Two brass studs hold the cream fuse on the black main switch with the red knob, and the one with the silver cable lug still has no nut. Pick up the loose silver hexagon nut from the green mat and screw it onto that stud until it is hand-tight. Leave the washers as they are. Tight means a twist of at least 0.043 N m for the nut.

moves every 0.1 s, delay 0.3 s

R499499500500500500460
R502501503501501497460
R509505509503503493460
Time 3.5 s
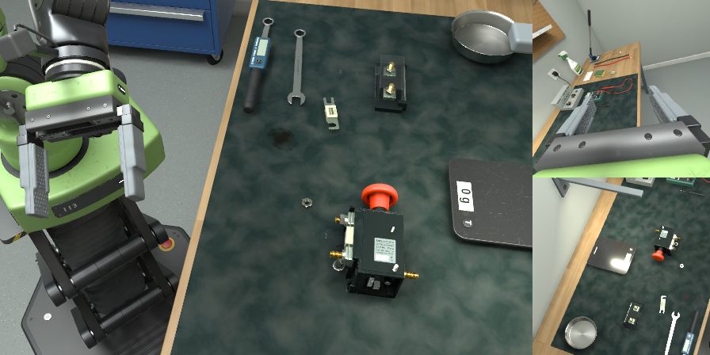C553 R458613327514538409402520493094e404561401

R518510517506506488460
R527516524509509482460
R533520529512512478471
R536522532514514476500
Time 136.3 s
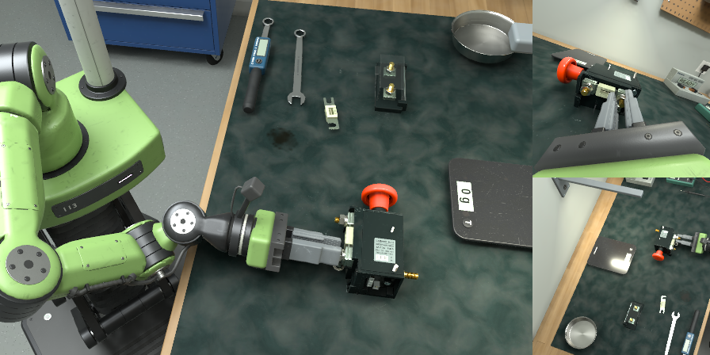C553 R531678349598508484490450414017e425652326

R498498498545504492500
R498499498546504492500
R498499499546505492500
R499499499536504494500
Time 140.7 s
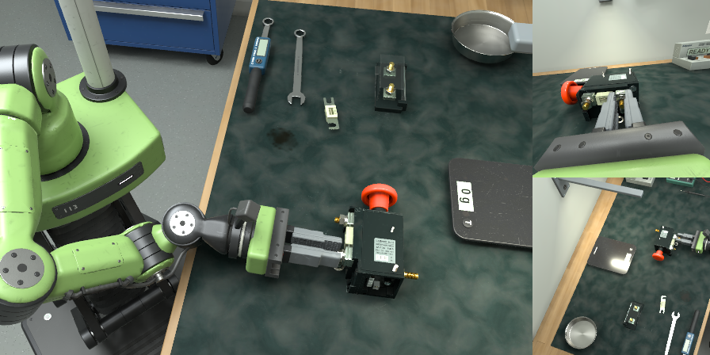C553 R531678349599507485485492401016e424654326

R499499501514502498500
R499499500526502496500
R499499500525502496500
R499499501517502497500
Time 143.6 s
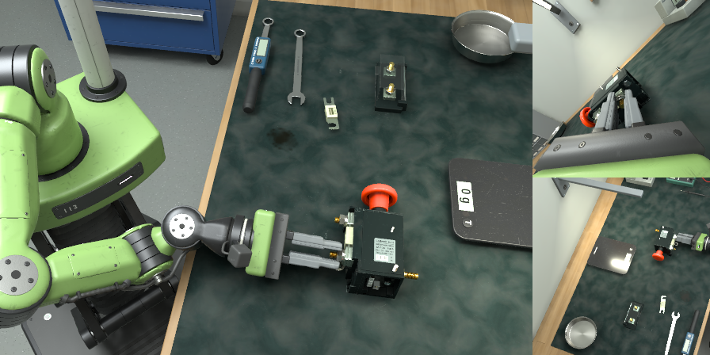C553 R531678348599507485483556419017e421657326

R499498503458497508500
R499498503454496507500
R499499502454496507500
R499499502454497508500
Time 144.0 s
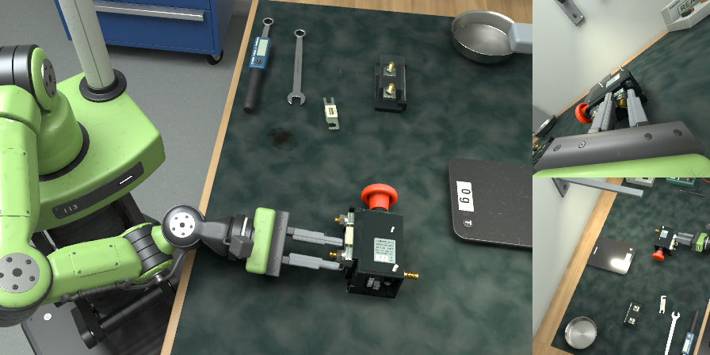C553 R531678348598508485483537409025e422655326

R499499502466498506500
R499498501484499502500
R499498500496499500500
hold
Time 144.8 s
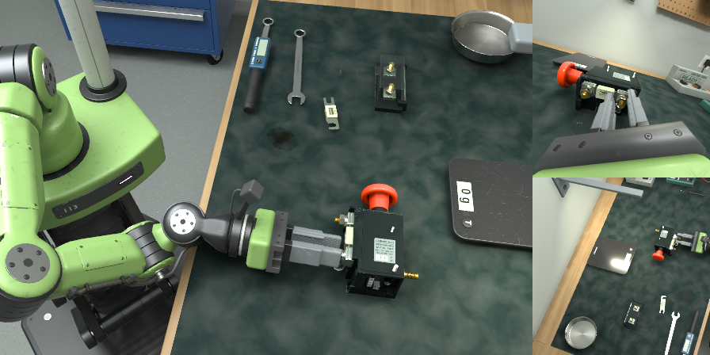C553 R531678349599508485490456411025e426651326

hold
hold
hold
R499499500509501499500
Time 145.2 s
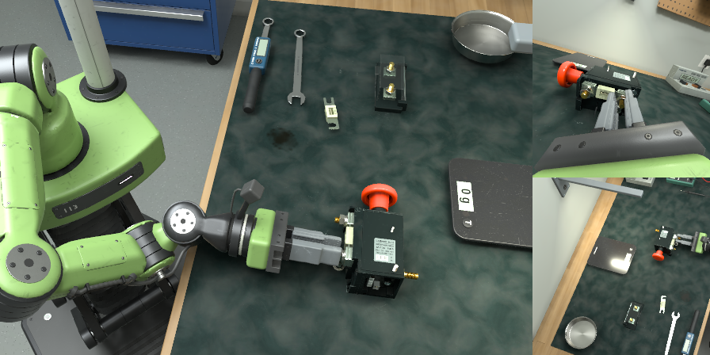C553 R531678349598508484489456411017e426652326

R499499499522502496500
R499499499526502495500
R499499500523502496500
R499499500515502498500
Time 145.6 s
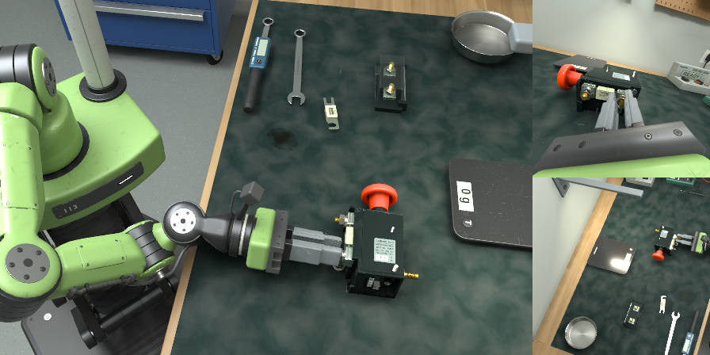C553 R531678349598508485488465407016e426651326

hold
hold
hold
R499499500514501498500
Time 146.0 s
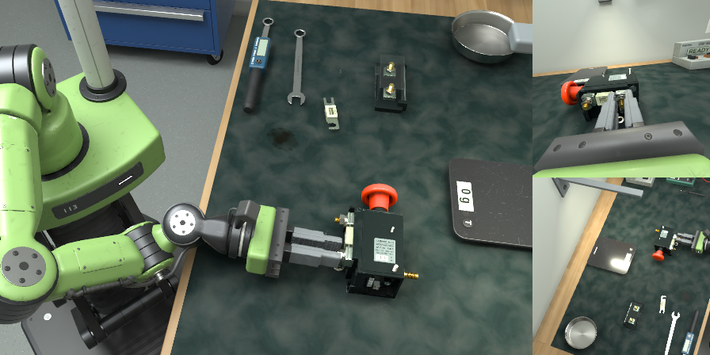C553 R531677349599508485485493401016e424653326

R498499500526502496500
R498499500524502496500
R499499501517502497500
R499499501509501499500
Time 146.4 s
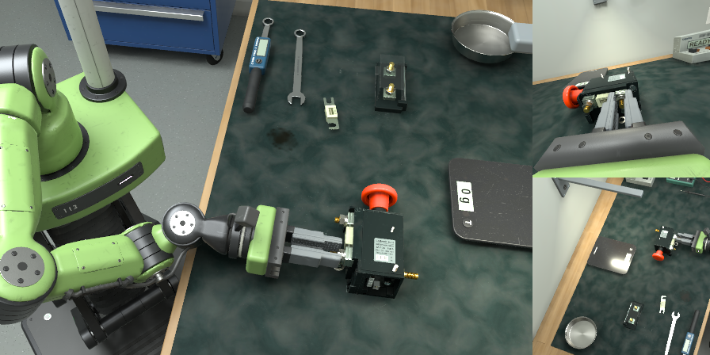C553 R531677349599508485485506401016e424653326

hold
R499499502501501500500
hold
hold
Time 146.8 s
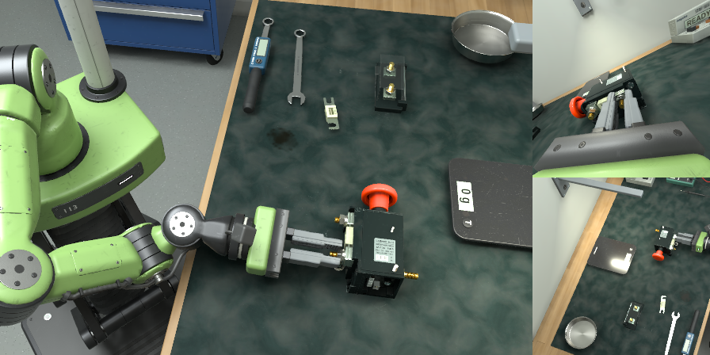C553 R531678348599508485484527405016e423654326

R499499501511501498500
R499499501522502496500
R499499501522502497500
R499499501516501498500e496504500
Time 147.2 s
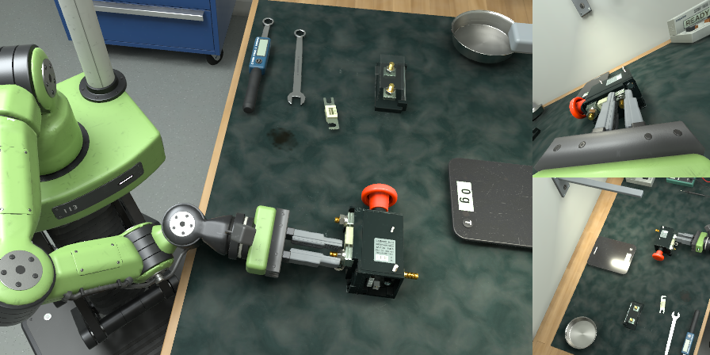C553 R531678348598508484483529406016e423654326

R499499502509500499500
hold
R499499502501500500500
hold
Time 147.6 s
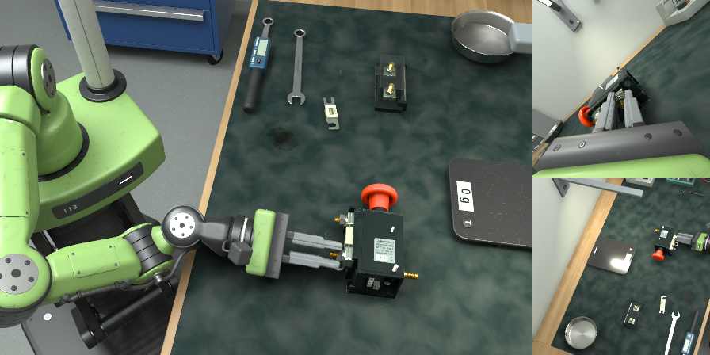C553 R531678348599508485483554418017e422656326

R499499501500500500500
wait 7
R499499501500500500510
R499499501500500500508
hold
hold
R499498500
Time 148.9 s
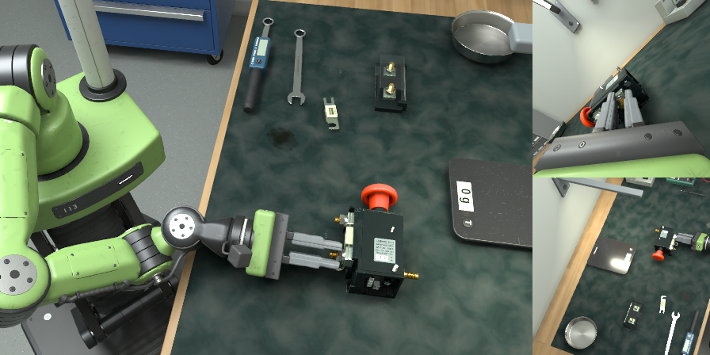C553 R531678348599508485483556419017e421657326

R499498500488500502500
R499498502470498505500
R499498504458497507500
R499498503454496508500
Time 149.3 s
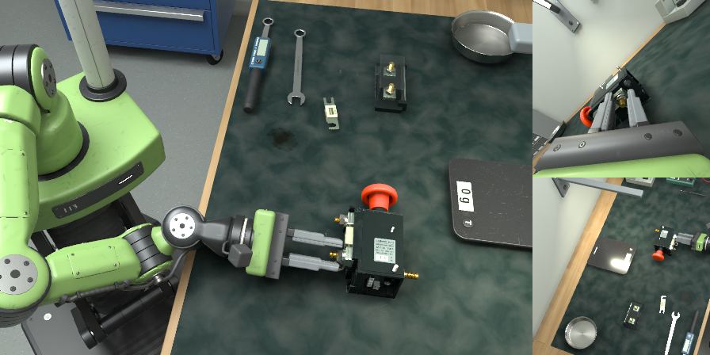C553 R531678348599508485483556419025e421656326

R499498502454496508500
R499499502454496508500
R499499502465498506500
R499499501484499502500
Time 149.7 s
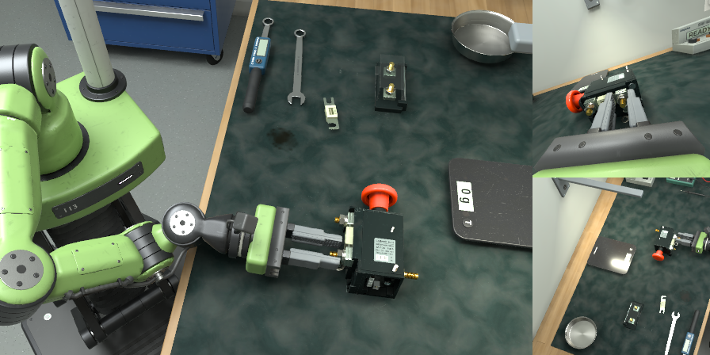C553 R531678349598508485484504401025e424653326

R499499501
hold
R499498501500500500476
hold
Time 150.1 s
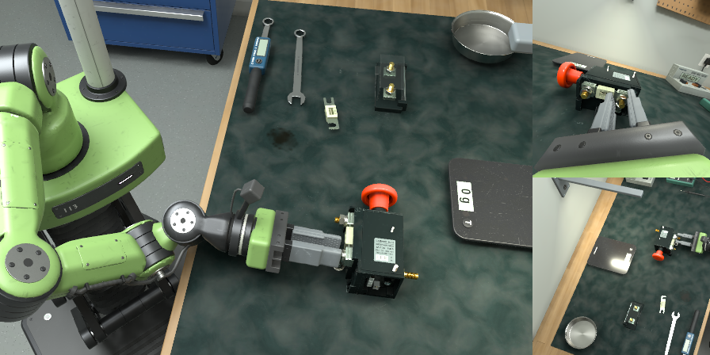C553 R531678349598508484490456411025e426651326

hold
R499499500
hold
hold
hold
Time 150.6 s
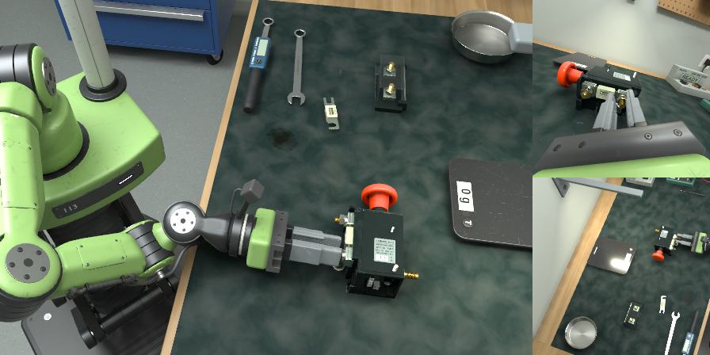C553 R531678349598508485490456411017e426651326

R499499500513501498500
R499499499534503494500
R498499499538503493500
R498499499529503495500
R499499500517502498500
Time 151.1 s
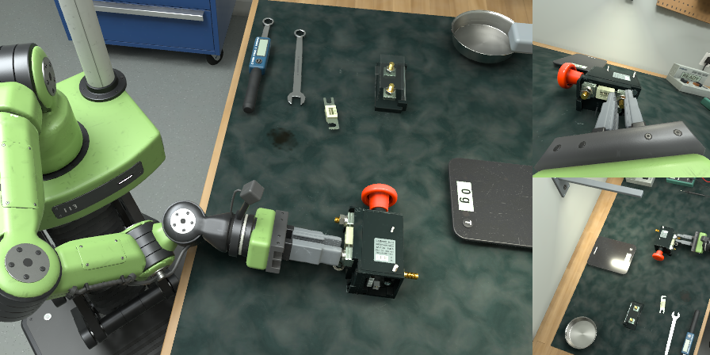C553 R531678349599508485489463408016e425651326

R499499501507501499500
hold
hold
R499499501503501500500
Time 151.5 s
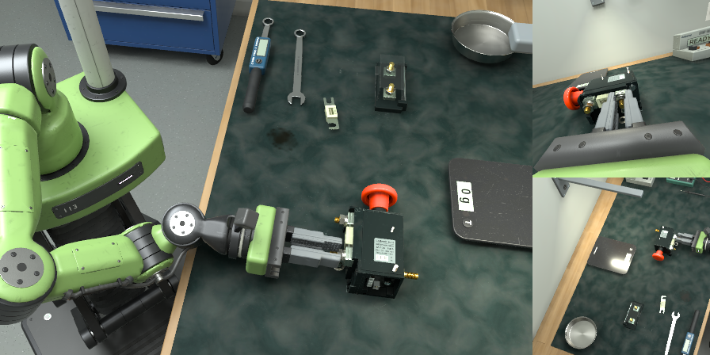C553 R531677349599508485484506401016e424653326

R499500500519502497500
R499500500534503494500
R498500500534503495500e494509500
R499500501524502497500
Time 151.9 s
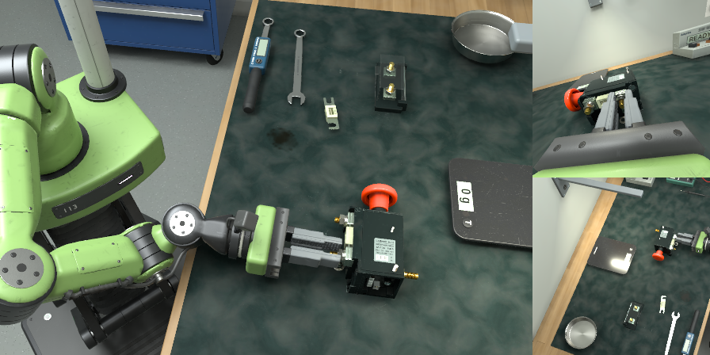C553 R531677349599508485484509402016e424653326

R499499501512501498500
R499499502
R499499502501500500500
hold
